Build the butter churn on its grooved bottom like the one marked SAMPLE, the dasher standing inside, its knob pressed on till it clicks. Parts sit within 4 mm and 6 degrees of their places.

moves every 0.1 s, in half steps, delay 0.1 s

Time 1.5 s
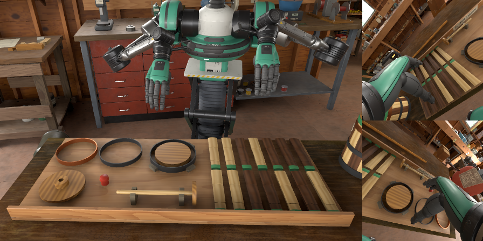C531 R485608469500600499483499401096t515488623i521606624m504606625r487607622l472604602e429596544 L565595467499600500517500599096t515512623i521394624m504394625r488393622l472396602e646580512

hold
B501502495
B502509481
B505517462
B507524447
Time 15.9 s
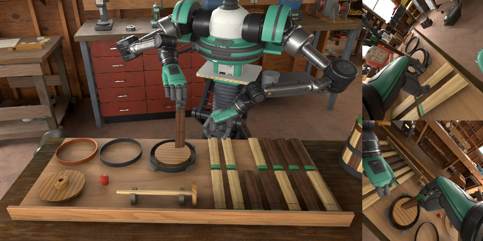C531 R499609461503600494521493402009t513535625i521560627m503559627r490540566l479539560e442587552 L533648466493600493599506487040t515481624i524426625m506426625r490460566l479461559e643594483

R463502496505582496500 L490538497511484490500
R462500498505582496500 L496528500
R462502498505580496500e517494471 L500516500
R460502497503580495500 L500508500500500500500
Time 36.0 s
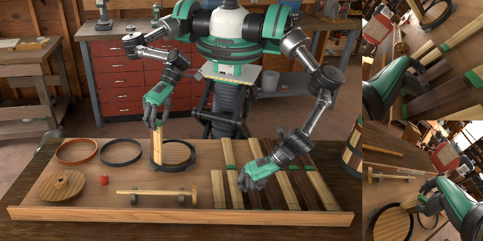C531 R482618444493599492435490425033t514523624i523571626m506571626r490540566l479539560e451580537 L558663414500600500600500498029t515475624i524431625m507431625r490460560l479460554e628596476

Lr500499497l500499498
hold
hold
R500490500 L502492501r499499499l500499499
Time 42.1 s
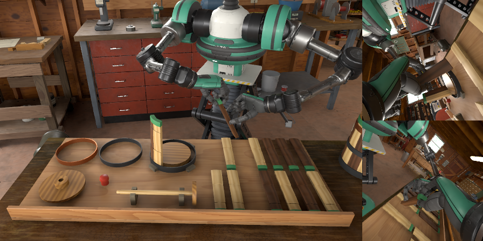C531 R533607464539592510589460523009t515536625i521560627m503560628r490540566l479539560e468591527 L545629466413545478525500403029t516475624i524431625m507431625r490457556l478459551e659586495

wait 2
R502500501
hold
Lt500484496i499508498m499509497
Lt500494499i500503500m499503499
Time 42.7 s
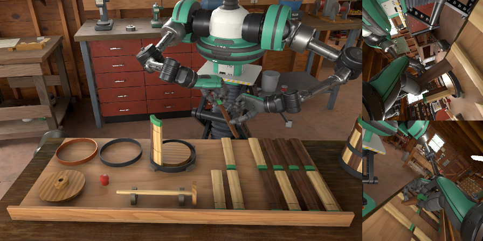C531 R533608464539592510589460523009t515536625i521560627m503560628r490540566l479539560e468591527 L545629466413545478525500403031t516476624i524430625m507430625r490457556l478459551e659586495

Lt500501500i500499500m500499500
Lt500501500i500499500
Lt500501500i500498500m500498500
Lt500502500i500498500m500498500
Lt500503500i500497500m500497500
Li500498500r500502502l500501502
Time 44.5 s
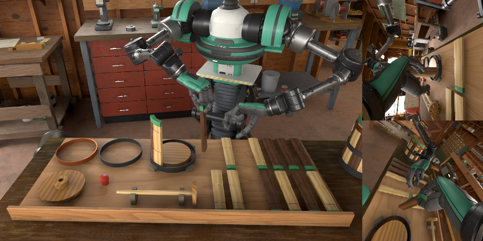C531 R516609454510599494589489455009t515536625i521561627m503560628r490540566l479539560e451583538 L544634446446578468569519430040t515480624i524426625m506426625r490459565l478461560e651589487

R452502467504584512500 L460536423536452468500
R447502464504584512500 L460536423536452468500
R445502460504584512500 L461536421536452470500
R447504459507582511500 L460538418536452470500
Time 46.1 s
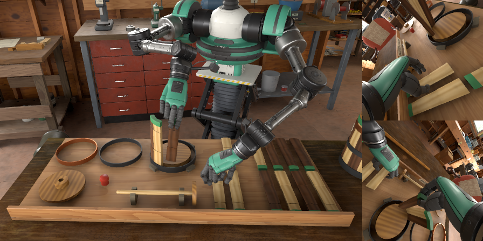C531 R497612436485599508488506401009t515536625i521561627m503560628r490540566l479539560e460573528 L530657415500600500600500497040t515480624i524426625m506426625r490460566l478461560e610596471

hold
R500498500
hold
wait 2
R499498497496498502500 L502508501
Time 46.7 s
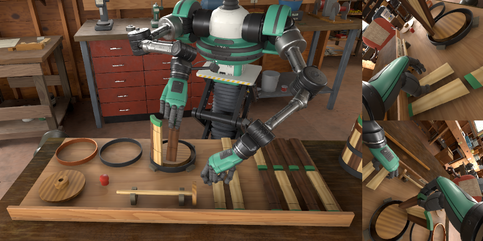C531 R497612436485599508488507401009t515536625i521561627m503560628r490540566l479539560e460573528 L530657415500600500600500497040t515480624i524426625m506426625r490460566l478461560e610596471

R500498493492498505500 L502518501
R500500493492498505500 L500526500503500499500e488502500
R500504496495500504500 L498526499
R499506497 L498522499500500500500
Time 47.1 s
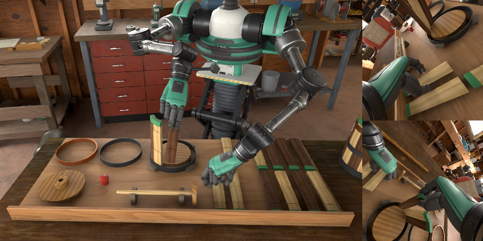C531 R497612435482598504489502401009t515536625i521561627m503560628r490540566l479539560e460573528 L530661415500600501600500497040t515480624i524426625m506426625r490460566l478461560e608596471

R498506499500504500500 L500516500
R497506498500506500500
R495506497500506500500 L502502501
R495508497500504500500
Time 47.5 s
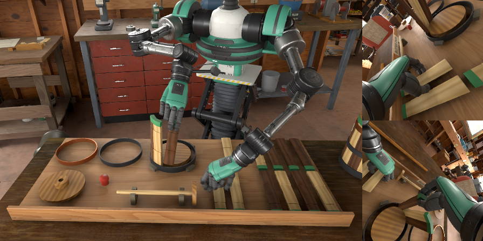C531 R496613434482598504486502401009t515536625i521561627m503560628r490540566l479539560e460574527 L530663415500600500600500497040t515480624i524426625m506426625r490460566l478461560e608597471

R492508498498506499500
R484508511491508495500
R472508527484508488500
R467508539479508485500 L499498502
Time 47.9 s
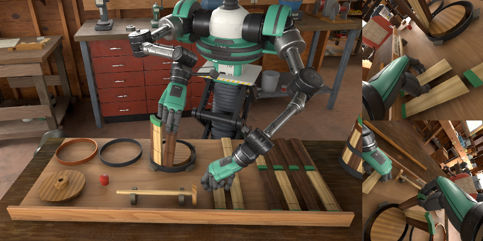C531 R494615434484599503482500402009t515536625i521561627m503560628r490540566l479539560e459575529 L530664415500600500600500497040t515480624i524426625m506426625r490460566l478461560e608597471

R469508540479508485500
R481510528486504489500
R491512515
R498508503498500499500
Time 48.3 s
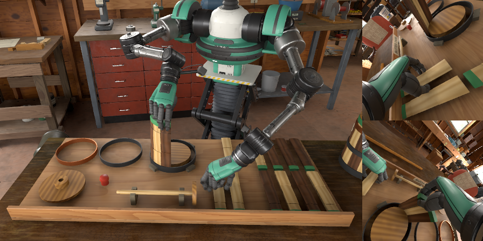C531 R489618441494599489477488403009t515536625i521561627m503560628r490540566l479539560e448581541 L530663415500600500600500497040t515480624i524426625m506426625r490460566l478461560e608597471

hold
hold
R499500502
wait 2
Rt499501499i500497499m500496498 Lt500495500i500505500m500505500
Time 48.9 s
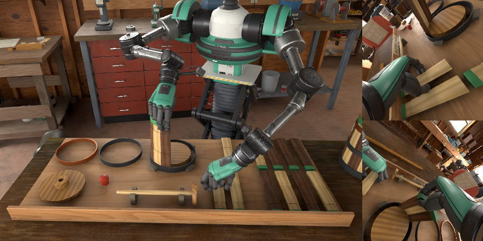C531 R489618441494599489477488403009t515536625i521561627m503560628r490540566l479539560e448581541 L530664415500600500600500497040t515480624i524426625m506426625r490460566l478461560e608597471

Rt500499500i500499500m500499500
Ri500501500m500501500 Lt500495500i500505500m500505500
Rt501500500i500503500m500502500 Lt500501500i500501500m500505500
Rt500499500i499503500m500503500 Lt500495499i500502499m500502499
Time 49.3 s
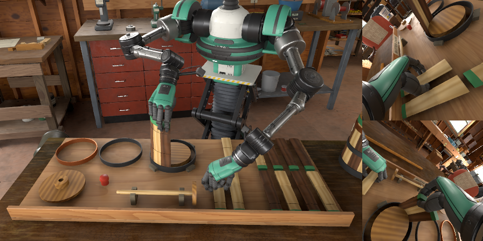C531 R489618441494599489477488403012t515534625i521561627m503561628r490540566l479539560e448581541 L530664415500600500600500497032t515477625i524430626m506430625r490460566l478461560e608597471

Rt500498500i499503500m500503500 Lt501486497i499506499m500505498r500500498l501499498
Rt500493499i500506499m501506498 Lt502477494i499510498m500508497r500500497
Rt500489499i502509498m502509497 Lt502477493i499511497m500509496r500500497l501499497
Rt500491499i502506499m502507498 Li499512497m500511497r500500497
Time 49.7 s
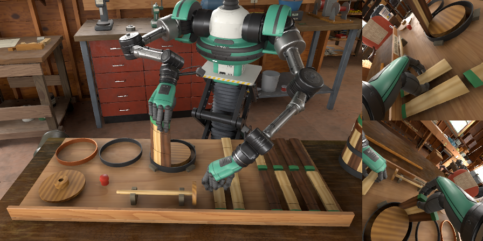C531 R489618441494599489477488403025t515528625i521568626m504568626r490540566l479539560e448581541 L530664415500600500600500497029t515475624i524431625m506431625r490460563l479460557e608597471

Rt500495500i502503499m502503499 Lm499511496r500500497l500500498
Rt500499500i501500500 Lr500500497l500500498
Ri501499500 Lr500500497l500500498
hold
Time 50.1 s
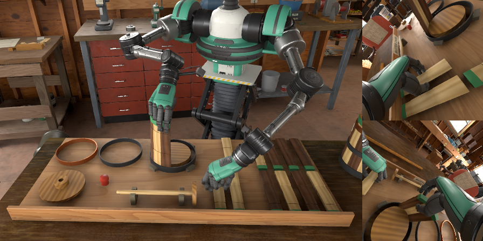C531 R489618441494599489477488403033t515523624i523571626m506571625r490540566l479539560e448581541 L530664415500600500600500497029t515475624i524431625m506431625r490460560l479460555e608597471

Lr500499497l500499498
hold
hold
R500490500e497488501 L500490500r500499499l500499498
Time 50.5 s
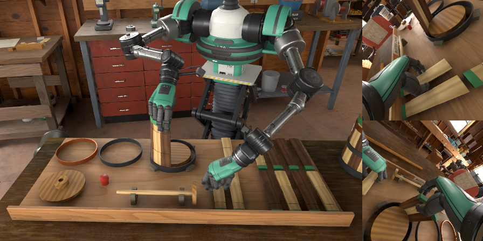C531 R489618441494599489477488403033t515523624i524570626m506571625r490540566l479539560e448581541 L530664415500600500600500497029t515475624i524431625m506431625r490459557l478459553e608597471

R502472501 L502474501
R500458500m500499500 L504452509493506503500
R501456503 L510432527483514509500r499499499
R510460503501504498500 L514420546472522516500
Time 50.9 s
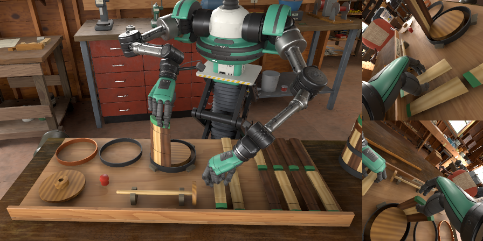C531 R488613441494599489477488403032t515523624i524570626m506571625r490540566l479539560e447578541 L530657416499600497600501495029t515475624i524431625m506431625r490458556l478458551e611596471

R526466504502514497500 L521420562461532523500
R552466506506526494500 L524430573454538526500
R578456510512540491500 L525442578452540530500e607480543
R596450511517548487500 L524456577452542530500
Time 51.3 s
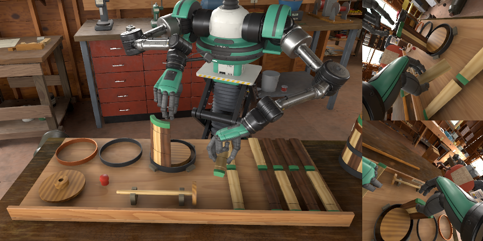C531 R498604443497600494460493408032t515523624i524570626m506570625r490540566l479539560e454574533 L534640429476592468593513467029t515475624i524431625m506431625r490458556l478458551e637592479

R601456511525552482500e590462428 L526472574452542530500
R596466511532550475500e591448438 L524480573450542529500
R588478509537550466500e584440453 L522484572449540530500
R576490509536544463500e568448468 L523484570449540530500
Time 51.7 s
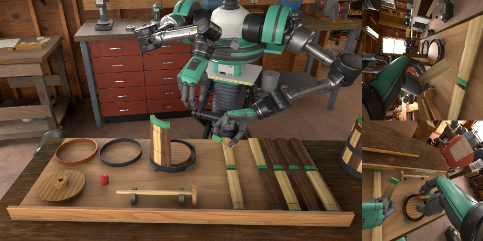C531 R518597446515598513432520430032t515523624i524570626m506570625r490540566l479539560e472565520 L538634444447569450577513437029t515475624i524431625m506431625r490458556l478458551e653588489

R565500509531536467500e556462477 L523486567452540530500
R547506507521526477500e536476487 L517488557458534524500
R527508505512514488500e517486494 L513490540468526518500e520506533
R511508502e504492500 L509494524481516512500e511516525
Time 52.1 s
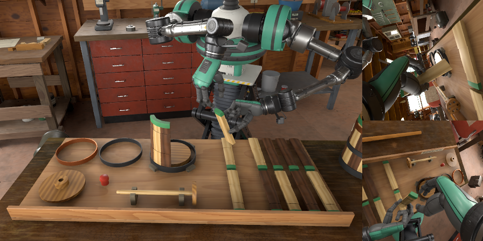C531 R529598448535591523425542449032t515523624i524570626m506570625r490540566l479539560e480559517 L541630455426543448558502419029t515475624i524431625m506431625r490458556l478458551e660586497

R503504502501500498500e499492502 L503498511491508507500e504516516
Re496492502 L501498503496504502500e501508505
hold
hold
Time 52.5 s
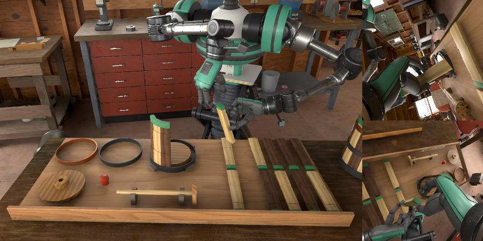C531 R530599448536590524425543450032t515523624i524570626m506570625r490540566l479539560e480558517 L541630457423539450555500416029t515475624i524431625m506431625r490458556l478458551e661588499

hold
hold
R505508503t500502500i500498500m500499500
R510516506501502503500t501509499i500495499m500496499r500500498l500500499e502498501
R515526509500502504500t500502500i500498500m500499500r500500499e505490499
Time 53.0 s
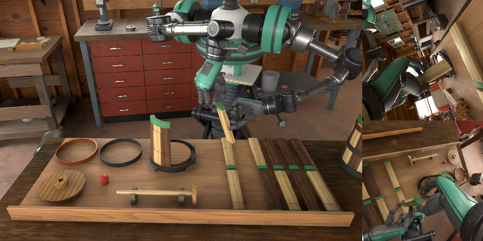C531 R530601448535591524425543450027t515526624i524568625m506569625r490540566l479539560e480558517 L541630457423539450555500416029t515475624i524431625m506431625r490458556l478458551e661588499

R514528511500500504500t501508498i500495499m500496499r500500498l500500498e502486501
R513526510t500497500i500501500m500500501r500500501l501500500e498490503
R508520507e499494502 L499500502
R503508502
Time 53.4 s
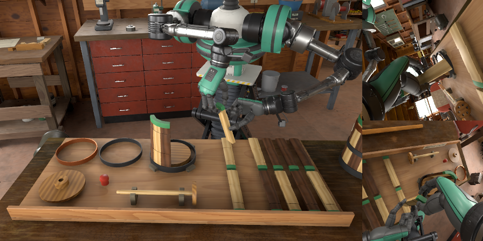C531 R533606450533591524424541450023t516529623i524566625m506567625r490540565l479539559e480556517 L541630457423539450555500416029t515475624i524431625m506431625r490458556l478458551e661588499

Rm500501500l500500501
R500500500
hold
Rt500506500i498496500m498494500
Rt500507501m498495501
Rt500508501i498496500m498495501
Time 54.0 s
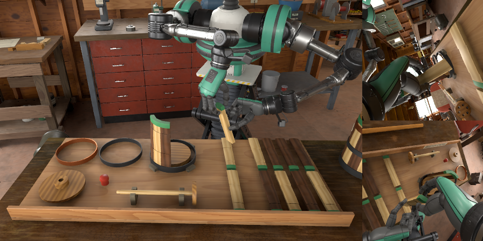C531 R533606450533591524424541450025t515527624i523567625m505567626r490540566l479539560e480556517 L541630457423539450555500416029t515475624i524431625m506431625r490458556l478458551e661588499

Rt501508500i499496500m500495500
Ri500496500m500494499
Rt500505499i500496500m500493498
Rt500508498i500496500m500493498
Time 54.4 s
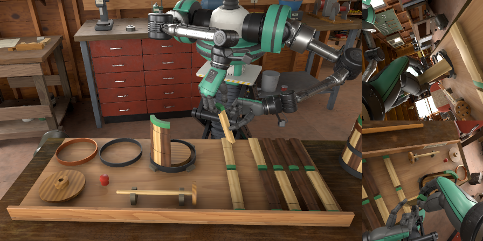C531 R533606450533591524424541450012t516534625i521561625m504561627r490540566l479539560e480556517 L541630457423539450555500416029t515475624i524431625m506431625r490458556l478458551e661588499

Rt501513497i500496500m500493498
Rt501517496i500496500m501493498
Rt501518495
Rt500517495
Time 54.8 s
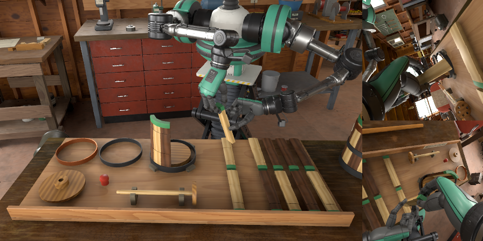C531 R533606450533591524424541450010t516536625i522561627m504561628r490540566l479539560e480556517 L541630457423539450555500416029t515475624i524431625m506431625r490458556l478458551e661588499

Lt500479494i498513496m500511496r500499500
hold
Lt500484496i499510498m500508498
Lt500494499i500503500m500503500r500501500
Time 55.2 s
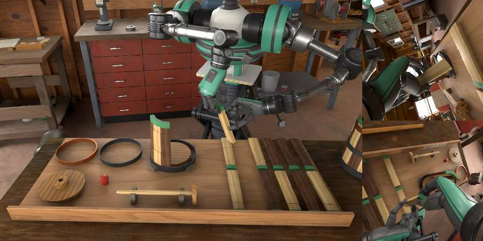C531 R533606450533591524424541450010t516537625i522562627m504561628r490540566l479539560e480556517 L541630457423539450555500416029t515475624i523432625m506432625r490457556l478458551e661588499

Lt501500500i500499500m500499500
Lt500501500i500498500m500499500
Lt500501500i500498500m500498500
Lt500502500i500498500m499498500
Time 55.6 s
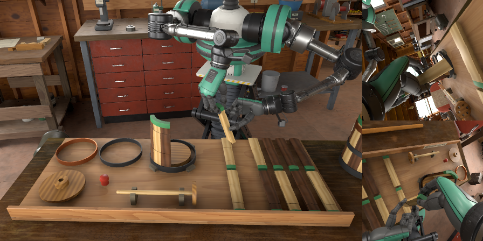C531 R533606450533591524424541450010t516537625i522562627m504561628r490540566l479539560e480556517 L541630457423539450555500416032t516477624i524430625m506430625r490458556l478458551e661588499

Lt500503500i500497500m499497500
Lt500503500i500497500m500497500r500501504l500502504
Ll500501503
Lr500501507l501502505
